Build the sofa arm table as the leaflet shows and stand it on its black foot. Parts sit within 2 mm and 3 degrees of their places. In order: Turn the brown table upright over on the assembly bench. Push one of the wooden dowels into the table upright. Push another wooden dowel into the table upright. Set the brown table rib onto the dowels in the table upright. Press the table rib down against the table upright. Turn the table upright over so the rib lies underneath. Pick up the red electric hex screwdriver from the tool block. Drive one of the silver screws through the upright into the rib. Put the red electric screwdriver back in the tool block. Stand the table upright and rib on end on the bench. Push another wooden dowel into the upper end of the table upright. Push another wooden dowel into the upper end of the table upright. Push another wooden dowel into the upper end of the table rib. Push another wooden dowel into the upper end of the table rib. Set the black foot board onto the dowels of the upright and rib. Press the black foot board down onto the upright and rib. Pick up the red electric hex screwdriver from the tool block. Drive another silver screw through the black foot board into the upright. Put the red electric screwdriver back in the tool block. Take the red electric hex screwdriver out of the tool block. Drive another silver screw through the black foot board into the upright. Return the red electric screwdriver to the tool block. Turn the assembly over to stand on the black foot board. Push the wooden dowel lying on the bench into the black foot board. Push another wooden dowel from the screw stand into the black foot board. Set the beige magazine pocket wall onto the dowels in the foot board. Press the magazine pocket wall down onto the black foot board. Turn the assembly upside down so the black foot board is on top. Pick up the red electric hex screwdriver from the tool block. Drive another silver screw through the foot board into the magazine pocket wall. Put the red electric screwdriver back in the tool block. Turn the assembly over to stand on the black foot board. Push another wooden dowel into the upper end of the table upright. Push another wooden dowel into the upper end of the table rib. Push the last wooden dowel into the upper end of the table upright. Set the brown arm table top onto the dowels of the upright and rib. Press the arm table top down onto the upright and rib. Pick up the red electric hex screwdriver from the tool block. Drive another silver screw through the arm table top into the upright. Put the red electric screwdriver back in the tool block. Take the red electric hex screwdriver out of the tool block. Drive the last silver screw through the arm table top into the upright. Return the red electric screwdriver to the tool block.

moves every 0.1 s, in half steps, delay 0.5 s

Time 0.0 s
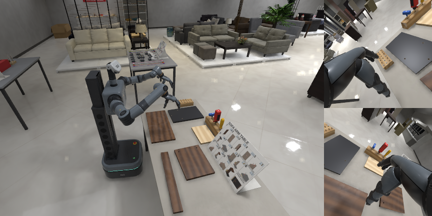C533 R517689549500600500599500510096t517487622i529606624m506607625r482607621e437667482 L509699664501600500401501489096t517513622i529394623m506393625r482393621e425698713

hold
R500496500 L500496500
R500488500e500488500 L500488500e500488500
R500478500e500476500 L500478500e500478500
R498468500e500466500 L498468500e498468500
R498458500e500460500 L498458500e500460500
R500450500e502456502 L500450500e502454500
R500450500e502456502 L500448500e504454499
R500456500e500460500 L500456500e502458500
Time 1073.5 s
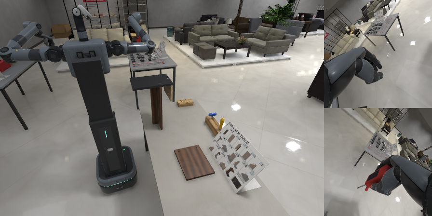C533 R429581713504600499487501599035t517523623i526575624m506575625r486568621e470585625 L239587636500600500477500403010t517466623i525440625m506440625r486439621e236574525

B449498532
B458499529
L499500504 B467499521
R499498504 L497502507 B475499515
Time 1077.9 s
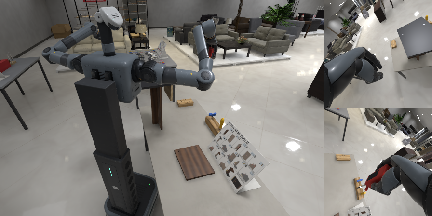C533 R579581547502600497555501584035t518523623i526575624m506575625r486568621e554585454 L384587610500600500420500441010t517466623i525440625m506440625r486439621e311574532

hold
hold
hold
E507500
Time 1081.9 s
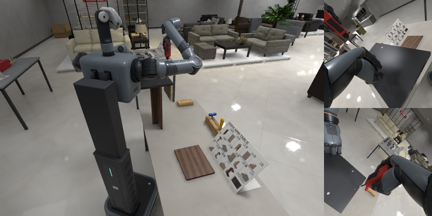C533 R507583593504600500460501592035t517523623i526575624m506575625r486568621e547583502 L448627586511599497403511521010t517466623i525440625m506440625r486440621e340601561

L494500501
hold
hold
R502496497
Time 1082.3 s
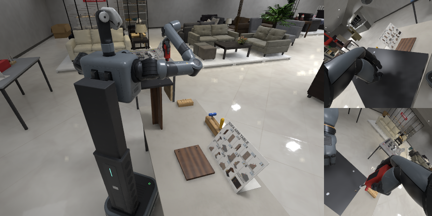C533 R507586593504600501459501591035t517523623i526575624m506575625r486568621e547585502 L455634578512599497405512530010t517466623i525440625m506440625r486440621e344607561

R502496497
hold
hold
R502504497498500499500
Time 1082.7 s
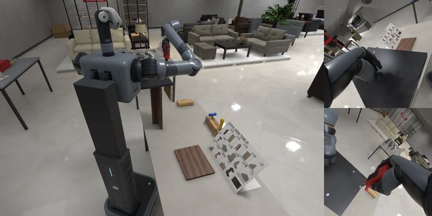C533 R506586594504600501459501591035t517523623i526575624m506575625r486568621e547585502 L454634578512599497405512530010t517466623i525440625m506440625r486440621e344607560

R508510493
R511512493497500500500
R508510493497500500500
R504504495
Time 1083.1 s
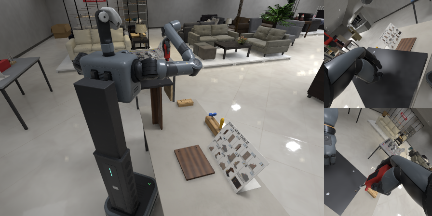C533 R507586593504600501459501591035t517523623i526575624m506575625r486568621e547585502 L454634578512599497405512530010t517466623i525440625m506440625r486440621e344607560

R500500497498500499500
hold
hold
hold
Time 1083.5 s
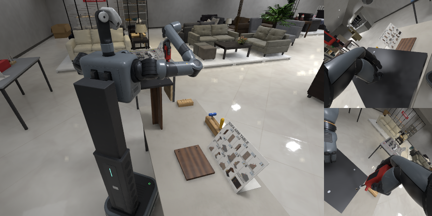C533 R509589592504600499459503591035t517523623i526575624m506575625r486568621e548586501 L454634578512599497405512530010t517466623i525440625m506440625r486440621e344607560

hold
hold
R498496499
R497496500
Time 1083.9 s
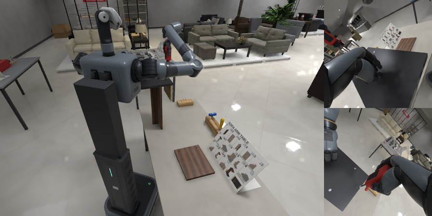C533 R509589592504600498459504591035t517523623i526575624m506575625r486568621e548586501 L454634578512599497405512530010t517466623i525440625m506440625r486440621e344607560

hold
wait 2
R501502498 L503504500
R500508500 L506508499
R500510500 L506510499
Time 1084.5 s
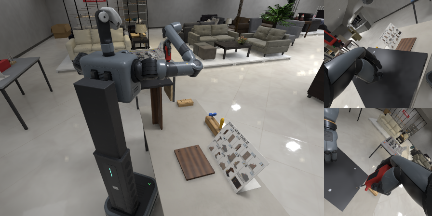C533 R509589592504600498459504591035t517523623i526575624m506575625r486568621e547586501 L454634578512599497405512530010t517466623i525440625m506440625r486440621e344607560

R500508500 L504510501
R498506499 L504510501
R498506499 L506510499
R500510497 L506510499
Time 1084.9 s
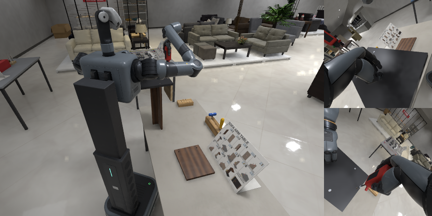C533 R509590592504600498459504591035t517523623i526575624m506575625r486568621e547586501 L454635578512599497405512530010t517466623i525440625m506440625r486440621e344607560

R500512497 L504508501
R500512500 L503508500
R500512500 L501508498t500500501
R500508500 L498510499
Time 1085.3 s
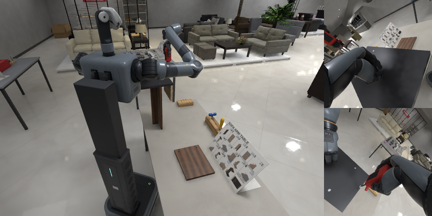C533 R509592593504600498459504591035t517523623i526575624m506575625r486568621e548587500 L456638579512599497405512530010t517466623i525440625m506440625r486440621e346608561

L498512499
L500514500
Lt500502500
hold
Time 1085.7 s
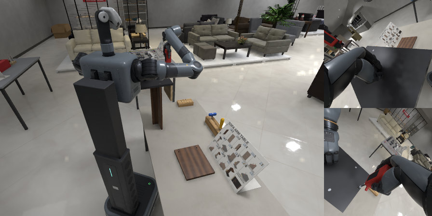C533 R508595592504600498459504591035t517523623i526575624m506575625r486568621e548589499 L456639579512599497405512530010t517466623i525440625m506440625r486440621e346609561

hold
Lt499503501
hold
R502500504
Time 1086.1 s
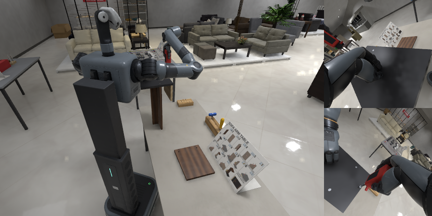C533 R508596592504600498459503591035t517523623i526575624m506575625r486568621e548589499 L456639579512599497405512530009t517465623i525440625m506440625r486440621e346609561

R503500505 Lt499503501
hold
hold
Lt500504501
hold
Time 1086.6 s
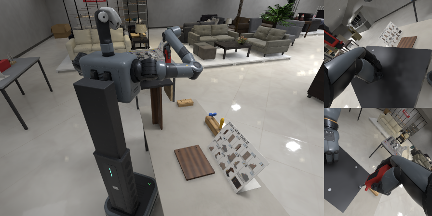C533 R508596592504600498459503591035t517523623i526575624m506575625r486568621e548589499 L456639579512599497405512530009t517466623i525440625m506440625r486440621e346609561

R502504501 L500516500
R502508501 L500518500
R502510501 L500520500
R502512504 L500522500
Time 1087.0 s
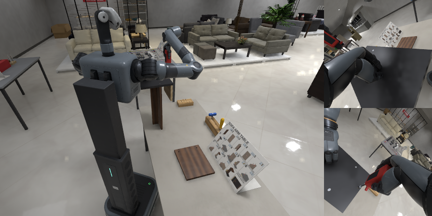C533 R509596592504600498459503591035t517523623i526575624m506575625r486568621e548589499 L456639579512599497405512530010t517466623i525440625m506440625r486440621e346609561

R503514505
Lt500505502
R505514504 Lt501506502
R505514504
hold
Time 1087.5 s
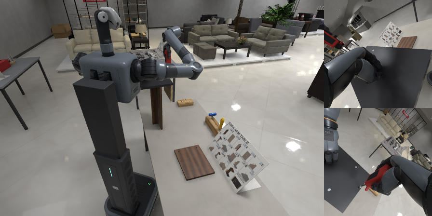C533 R508596592504600499459503591035t517523623i526575624m506575625r486568621e548589499 L456639578512599498405512530009t516466623i525440625m506440625r486440621e346609561

R505514507
R503514505 Lt502507502
R503514505
R505514504
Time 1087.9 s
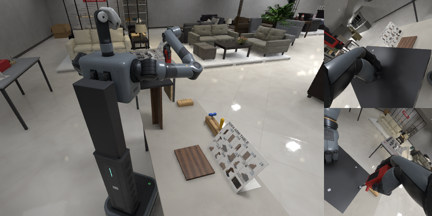C533 R508596592505600499458503591035t515523623i526574624m506576625r486568621e548590499 L456639578512599498405512530009t516465623i525440625m506440625r486440621e346609561

Lt502507502
R505514504
Rt512544479m500477491r499500500 Lt502508501
R503514505
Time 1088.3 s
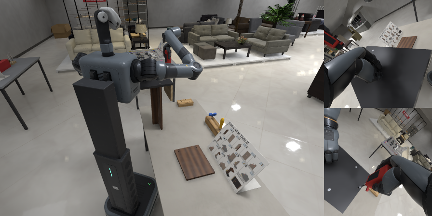C533 R508597592504600499458503591035t514523623i526574624m506576625r486568621e548590499 L456639578512599498405512530009t516465623i525440625m506440625r486440621e346609561

hold
hold
R505514504t513545479i498473492r499500500
Lt501507502
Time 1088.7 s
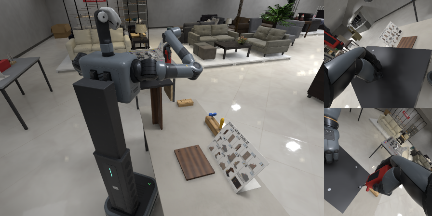C533 R508597592504600499458503591035t513524623i526574624m506576625r486569621e548590498 L456638579512599498405512530009t517466624i525440625m506440625r486440621e346609561

hold
R503514505m500478492r500499500
Lt501508503
R502514504
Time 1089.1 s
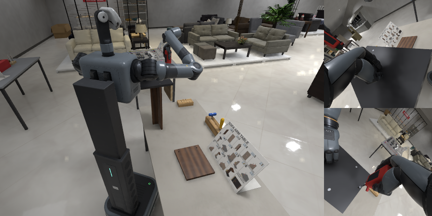C533 R508597592504600499458503591035t514523623i526574624m506576625r485569621e548590499 L456639579512599498405512530010t517467623i525440625m506440625r486440621e346609561

hold
R503514505
hold
R503514505
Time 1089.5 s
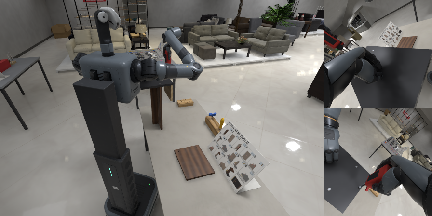C533 R508597592504600499458503591035t516523623i526574624m506575625r486568621e548590498 L456639579512599498405512530010t517466623i525440625m506440625r486440621e346609561

R503516505 Lt502508501
hold
hold
hold
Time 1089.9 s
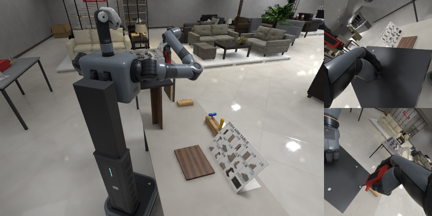C533 R508598592504600499458503591035t516523623i526574624m506575625r486568621e548590498 L456638578512599498405512530010t517467624i525440625m506440625r486440621e347609561

R505516504
hold
R503516505 Lt501507501
Rt513545478
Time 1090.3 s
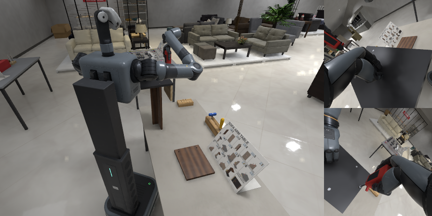C533 R508598592504600499458503590035t516523623i526574624m506576625r486568621e548590498 L456638578512599498405512530011t517467624i525440625m506440625r486440621e347609561

hold
R503516505 Lt502506501
hold
hold
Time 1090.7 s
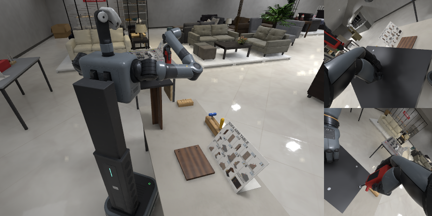C533 R508598592504600499457503590035t515523623i526574624m506576625r486568621e548590498 L456638578512599498405512530011t517467624i525440625m506440625r486440621e347609561

R503516505
Lt502505502
R505516504
hold
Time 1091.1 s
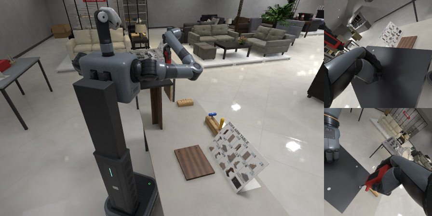C533 R508599592504600499457503590035t516523623i526574625m506576625r486568621e548591498 L456639578512599498405512530011t517468623i525440625m506440625r486440621e346609561

hold
R505514507
Lt501505502
hold
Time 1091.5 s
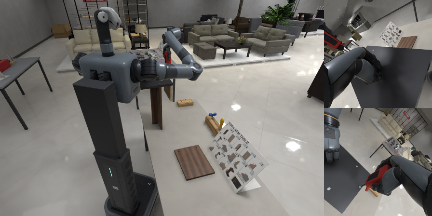C533 R508599592505600499457503590035t516523623i526574625m506576625r486568621e548591498 L456639578512599498405512530011t517468623i525440625m506440625r486440621e346609561

Lt501504502
hold
R503514505
hold
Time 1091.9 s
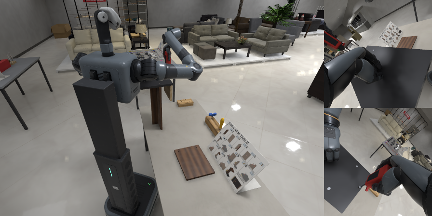C533 R508599592504600499457503590035t516523623i526574625m506576625r486568621e548591498 L456639579512599498405512530011t517468623i525440625m506440625r486440621e346609561

hold
R505514507 Lt502504501
Rt514546478m499478492
R505514507 L502524501t502503500
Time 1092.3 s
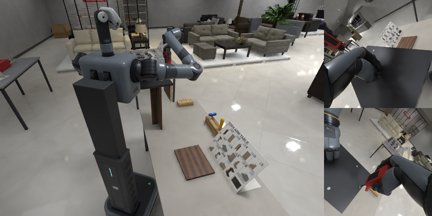C533 R508599592505600498457503590035t516523623i526574625m506576625r486568621e548591498 L456638578512599498405512530011t517467624i525440625m506440625r486440621e346609561

hold
R505514507
R506514505
hold
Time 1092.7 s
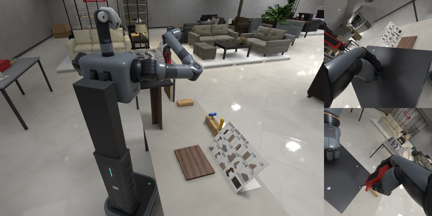C533 R508600592505600498457503590035t516523623i526574625m506576625r486568621e548591498 L456638578512599498405512530011t517467624i525440625m506440625r486440621e346609561

R505516507
hold
hold
R505516504 Lt502502501
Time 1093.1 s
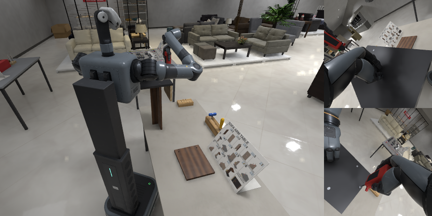C533 R508600592505600498457504590035t517523623i526574625m506576625r486568621e548591498 L456638579512599498405512530011t517467624i525440625m506440625r486440621e347609561

hold
R505516507
R505516507
R506516505
